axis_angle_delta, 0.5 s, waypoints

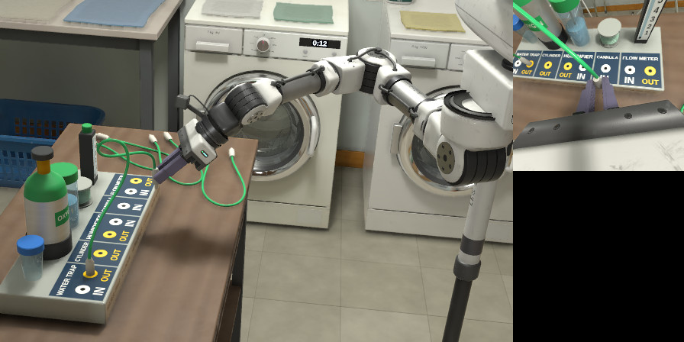R 813 -165 968, 75 2 -66, 4 -100 2, 14. Base. Camera 895 1296 1735, -17 -87 -46, -99 16 5

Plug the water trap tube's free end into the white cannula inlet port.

position: 6.6 -1.7 -2.6; rotation: 0.07 -0.94 0.33 2.7; gripper: 0.0
base: 0.0 0.0 0.0
